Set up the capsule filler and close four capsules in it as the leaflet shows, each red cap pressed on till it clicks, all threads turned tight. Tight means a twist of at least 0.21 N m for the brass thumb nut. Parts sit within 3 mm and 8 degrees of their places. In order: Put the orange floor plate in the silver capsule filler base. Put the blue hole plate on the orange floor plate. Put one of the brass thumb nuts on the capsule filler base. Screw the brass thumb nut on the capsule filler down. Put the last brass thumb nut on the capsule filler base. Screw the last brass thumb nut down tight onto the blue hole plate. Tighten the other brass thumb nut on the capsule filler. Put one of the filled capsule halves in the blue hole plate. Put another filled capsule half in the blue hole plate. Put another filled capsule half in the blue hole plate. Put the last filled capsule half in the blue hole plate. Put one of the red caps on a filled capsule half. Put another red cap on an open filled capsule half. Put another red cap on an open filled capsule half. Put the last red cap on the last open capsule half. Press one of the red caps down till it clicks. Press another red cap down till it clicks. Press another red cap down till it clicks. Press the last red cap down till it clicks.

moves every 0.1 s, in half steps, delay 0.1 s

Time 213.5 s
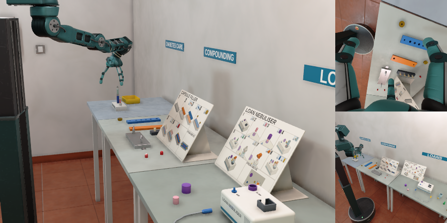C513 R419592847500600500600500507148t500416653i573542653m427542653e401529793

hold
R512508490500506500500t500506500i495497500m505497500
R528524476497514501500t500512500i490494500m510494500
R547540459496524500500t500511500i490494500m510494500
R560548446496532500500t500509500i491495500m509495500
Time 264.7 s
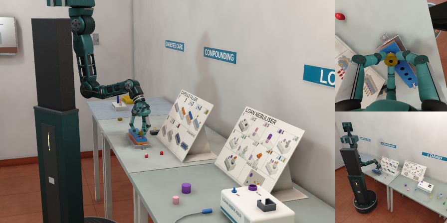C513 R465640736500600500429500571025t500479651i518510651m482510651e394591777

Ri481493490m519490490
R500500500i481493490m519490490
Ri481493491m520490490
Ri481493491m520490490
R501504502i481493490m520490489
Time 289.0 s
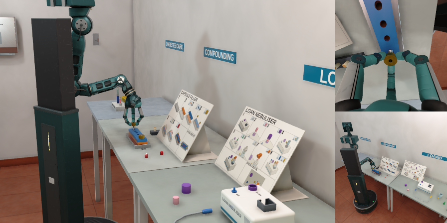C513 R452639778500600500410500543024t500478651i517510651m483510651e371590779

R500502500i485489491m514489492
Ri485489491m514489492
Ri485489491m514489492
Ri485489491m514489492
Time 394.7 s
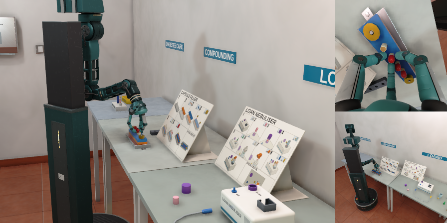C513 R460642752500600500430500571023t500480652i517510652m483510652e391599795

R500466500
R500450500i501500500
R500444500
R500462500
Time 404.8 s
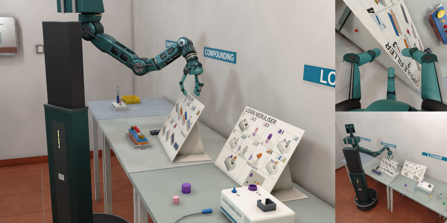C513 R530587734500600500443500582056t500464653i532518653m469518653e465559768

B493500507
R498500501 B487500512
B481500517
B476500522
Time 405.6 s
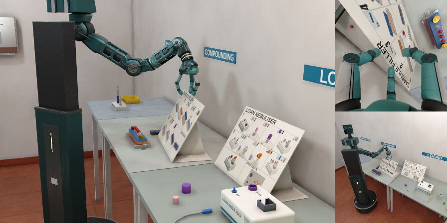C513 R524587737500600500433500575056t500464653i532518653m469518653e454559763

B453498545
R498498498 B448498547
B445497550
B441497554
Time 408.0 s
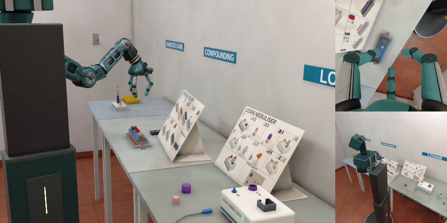C513 R461587722500600500404500473056t500464653i532518653m469518653e408559672

B450497542
B454497539
B459498535
B464498529
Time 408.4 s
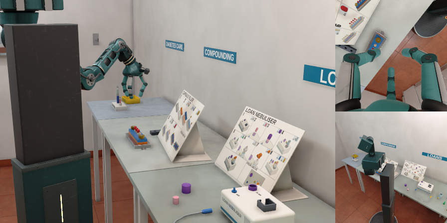C513 R456587716500600500408500461056t500464653i532518653m469518653e409559659

B469499524
R499500503 B473499519
B478499515
R502500499 B484499511
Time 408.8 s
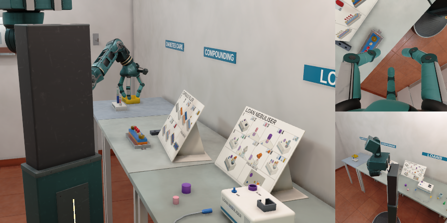C513 R454587712500600500411500454056t500464653i532518653m469518653e412559652

B489499507
R499502503 B494499503
B498499500
B498499495
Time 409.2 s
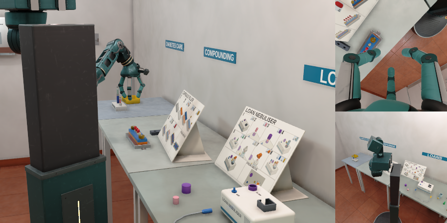C513 R455587710500600500412500453056t500464653i532518653m469518653e413559650

B495499488
B491500479
B488500470
R506498493 B485500461
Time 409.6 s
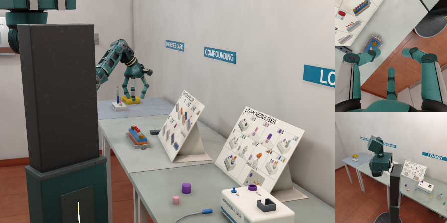C513 R464587705500600499409500458056t500464653i532518653m469518653e419559646

B482500453
R502500499 B480501445
R500500500500502500500 B478501438
B475501432
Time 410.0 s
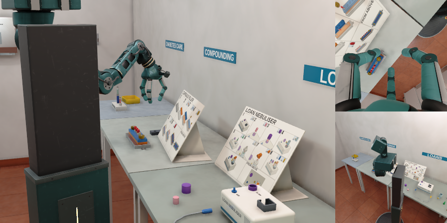C513 R487587688500600499404500471056t500464653i532518653m469518653e435559636

R501500497 B472502426
B471502419
R504498495 B470503416
B468503413
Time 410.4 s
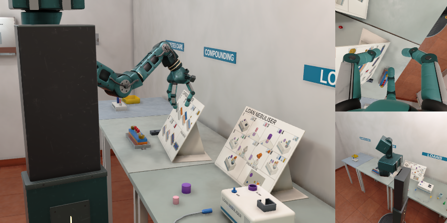C513 R518587657500600499400500491056t500464653i532518653m469518653e455559617

B466504411
B465504410
B465504410
B465504411
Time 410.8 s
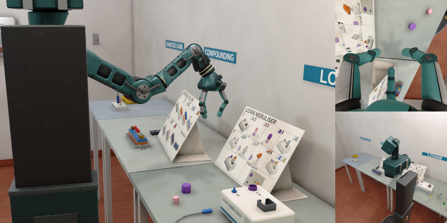C513 R545587612500600499401500517056t500464653i532518653m469518653e475559589

B465504411
B465504413
B465504415
B466504418
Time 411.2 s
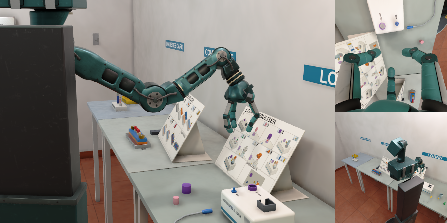C513 R560587560500600500409500542056t500464653i532518653m469518653e486559556

B467504422
B469504427
B471504431
B473503436
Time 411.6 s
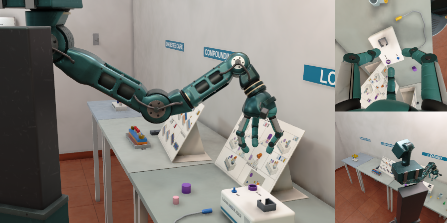C513 R561587511500600500421500562056t500464653i532518653m469518653e489559524

R498500504 B474503441
B476503446
B479503451
B482502457
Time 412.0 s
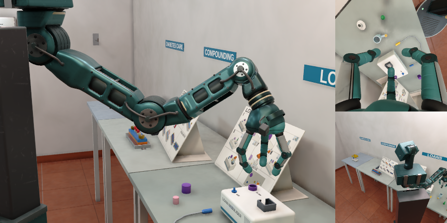C513 R555587475500600500433500575056t500464653i532518653m469518653e485559501

R501500504 B484502463
B487502469
B490502476
R501500504 B493502483
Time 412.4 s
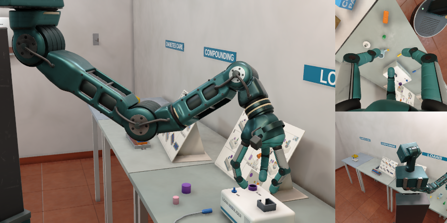C513 R548587456500600500441500581056t500464653i532518653m469518653e482559488

R501500506 B496502489
R501500504500498500500
hold
hold
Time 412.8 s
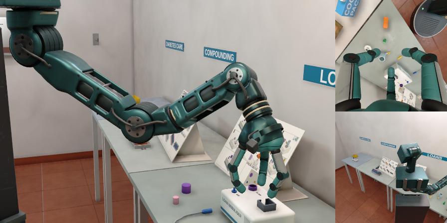C513 R547587453500600500441500581056t500464653i532518653m469518653e481559486

hold
hold
hold
hold
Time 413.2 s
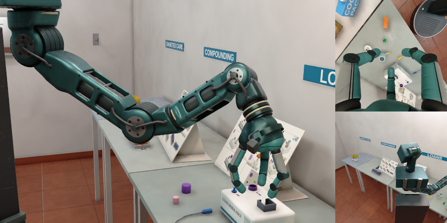C513 R547587453500600500442500581056t500464653i532518653m469518653e481560486

hold
hold
B501500499
B506500495
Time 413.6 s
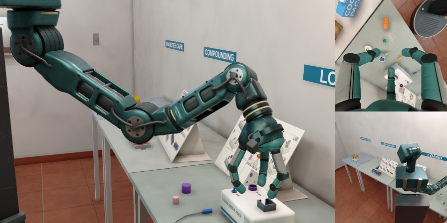C513 R547587452500600500442500581056t500464653i532518653m469518653e481559486

B515500489
B526499478
B535499464
R505502505 B543498456
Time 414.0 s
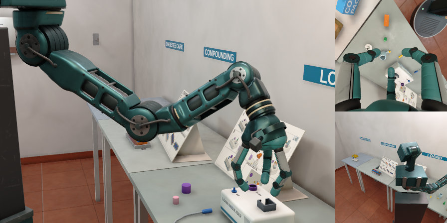C513 R551587455500600500445500583056t500464653i532518653m469518653e487559491

B550497451
B557496446
B562495444
B566494443
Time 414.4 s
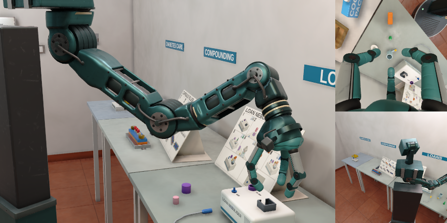C513 R560587453500600500456500590056t500464653i532518653m469518653e501559497

B568494443
B570494445
R502502499 B570494446
B569494448
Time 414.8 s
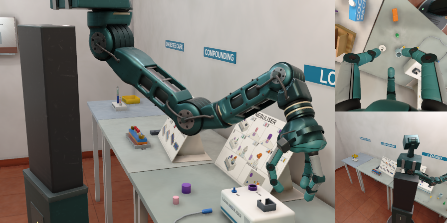C513 R571587449500600500472500596056t500464653i532518653m469518653e520559502

B567494452
B563495457
B558496462
B552496466
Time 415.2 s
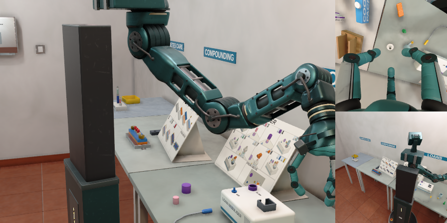C513 R581587445500600500487500599056t500464653i532518653m469518653e538559505

B544497470
R496498498 B536497477
R496498499 B527498484
R497498500 B518498492
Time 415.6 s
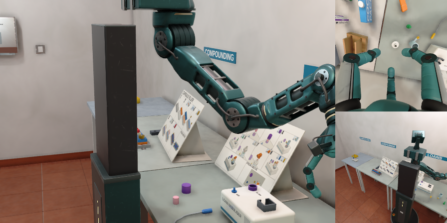C513 R587587441499600500496500600056t500464653i532518653m469518653e549559505

B509498499
hold
hold
hold
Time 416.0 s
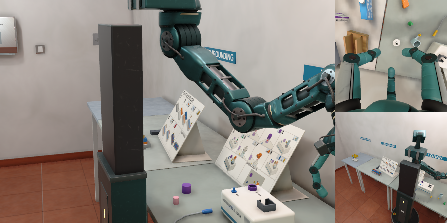C513 R589587443500600500495500600056t500464653i532518653m469518653e552559506

R499500499
hold
hold
hold
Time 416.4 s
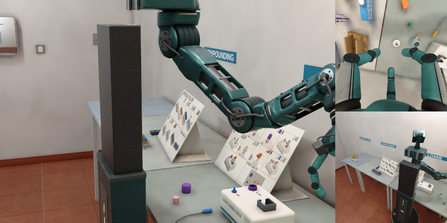C513 R588587442500600500496500600056t500464653i532518653m469518653e551559506

hold
R500476511500498500500t500502500i499499500m502499500 B500500500
R502454527500494500500t500507500i494496500m507496500
R508452559500486500500t500512500i489494500m511494500
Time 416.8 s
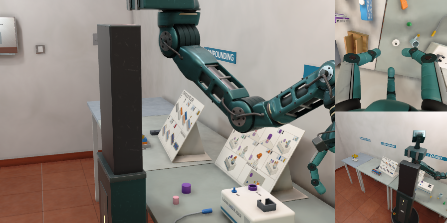C513 R588582444500600500494500600052t500466653i530517653m471517653e552559506

R512464590500478500500t500512500i489494500m510494500
R514480608500476500500t500512496i485491494m515491494
R516492613501474501500t500502500i498499500m502499500
R516498610500474500500t500507497i491495496m509495496
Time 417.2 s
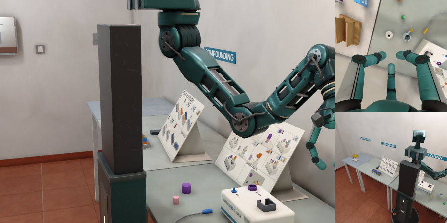C513 R591577465500600499477501597021t500480651i516509650m484509650e554567515

R517500608496474496500t500519491i478487487m522487486
R516500610490474493500t500498501i502501501m497502501
R514498611487474491500i509505505m490506505
R513494613484476488500i512507506
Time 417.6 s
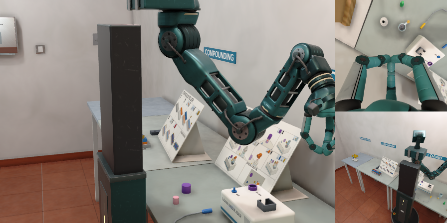C513 R595577489506599492459510591016t500482651i513508650m487508650e555576530

R513494613484476488500
R511496611485476489500
R513496610490476490500
R511496609491476492500
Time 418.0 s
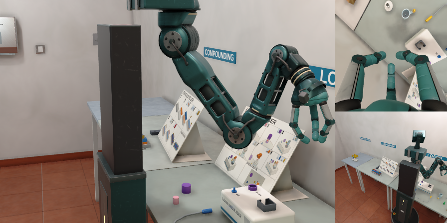C513 R598575512517597483445524580027t500478652i519511652m481511652e553584546

R510498607493478493500
R509500609495478493500
R507498610497478494500
R504498610498478496500
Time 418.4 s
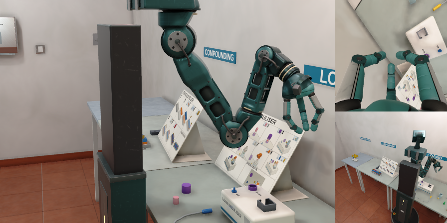C513 R600575536525595481434531568027t500478652i519511652m481511652e550587560

R503500609498480496500
R501500608500480497500
R500498609501478499500
R500498609501478499500
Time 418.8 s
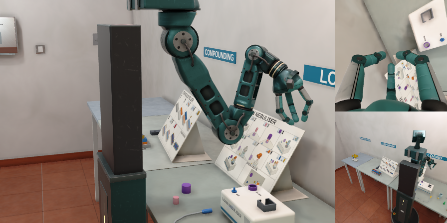C513 R600575560530594484425533557027t500478652i519511652m481511652e548588573

R497500609501478499500
R496500608503478500500
R493500608504478501500
R491500606503478503500
